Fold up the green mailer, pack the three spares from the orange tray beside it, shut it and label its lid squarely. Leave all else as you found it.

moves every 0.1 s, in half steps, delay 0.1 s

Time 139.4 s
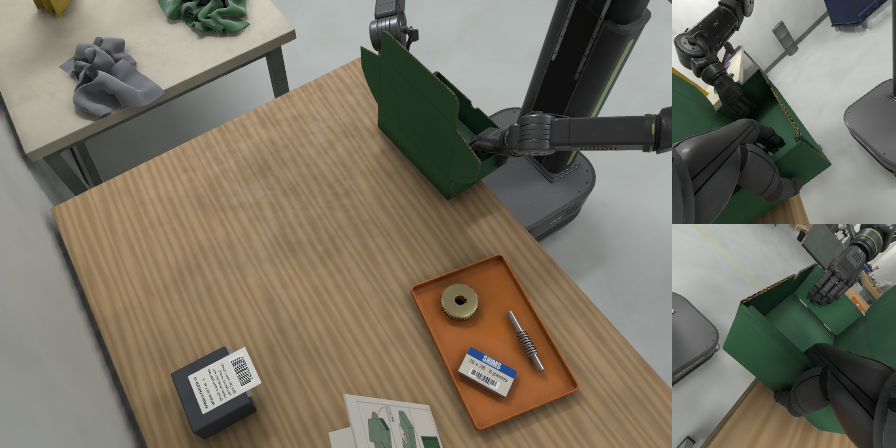C560 R528767487490598514555517418004t512536602i515552603m503553603r490553601l477554591e530712570 L572761441503600496560495420035t513479604i518431605m504431605r489432602l477434592e652693411

L500506500t500492499i500503500
Lt501491498i500504500m500503500
L500504500t501490498i500505500m500503500r500502500
Lt501489498i500505500m500503500r500502500
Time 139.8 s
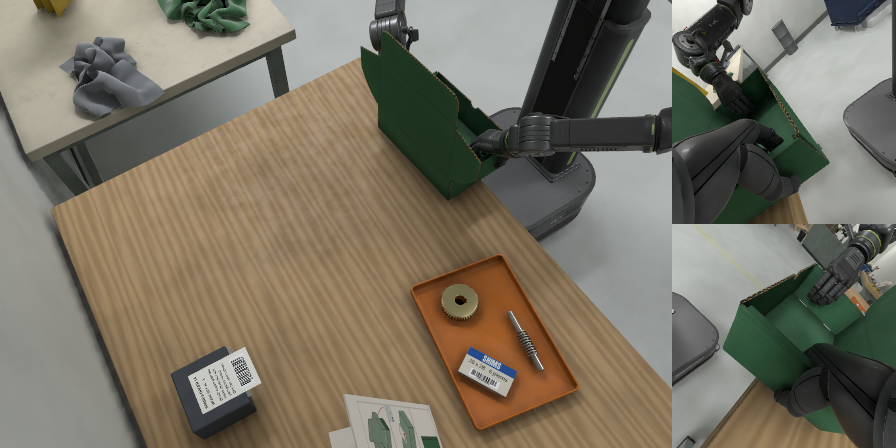C560 R528767487490598514555517418004t512536602i515552603m503553603r490553601l477554591e530712570 L572762441503600496560495420032t513477604i518433605m504432605r489433602l477434592e652693411

L502504501t501488497i500505499m500504500l500501500
Lt501486496i500506499m500504499r500502500
Lt501485496i499507499m500504500
L502502501505500504500t502485495m500504499r500502500l500501500
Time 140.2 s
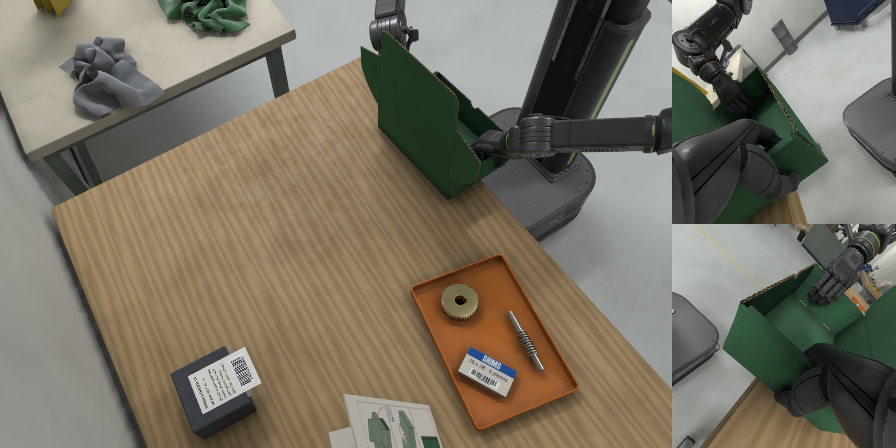C560 R528767487490598514555517418004t512536602i515552603m503553602r490553601l477554591e530712570 L573762440503600496560495420027t513475604i518436605m504435605r489435602l477434592e652693411

L502500501514500511500t502484495i500507499m500504499r500502500
L503498500522500517500t502483494i500507499m500504499r500502500
L504496495527500520500t502482494r500502500l500501500
L504496495530500523500t503481493i500508498m500504499r500502500
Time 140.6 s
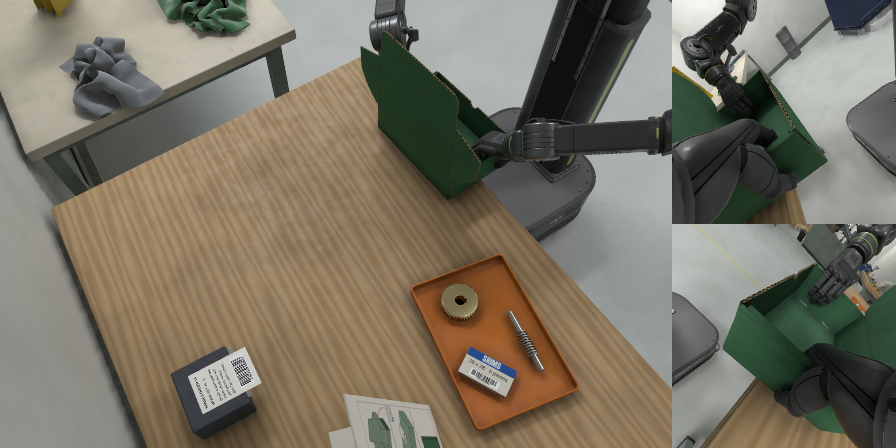C560 R528767487490598514555517418004t512536602i515552603m503553602r490553601l477554591e530712570 L573762440499600502560502420022t513472603i518439605m504438604r489437602l477435592e654693411

L504496495530500523500t503481493i500509498m500505499r500503500
L502496494527498520500t503480493i500510498m500506499l500501500
Lt503480492i499511498m500506499r500504499
Lt503479491i499512497m500507498l500501500
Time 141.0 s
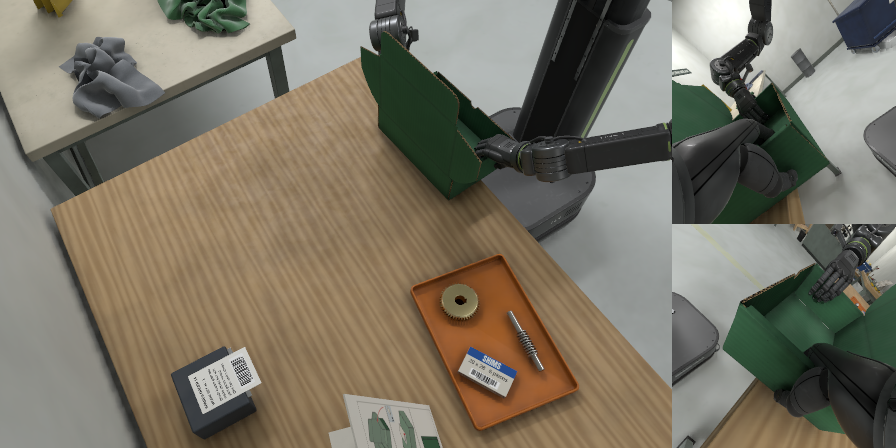C560 R528767487490598514555517418004t512536602i515552603m503553602r490553601l477554591e530712570 L574762440488598517559521422019t513470603i518439605m504438605r489437602l477436592e658695413

L499498502502500504500t503478490i499513496m500508497r501505499
Li500514496l500502500
Lt504476489
Lt504475488i500514496m500508498r500505499
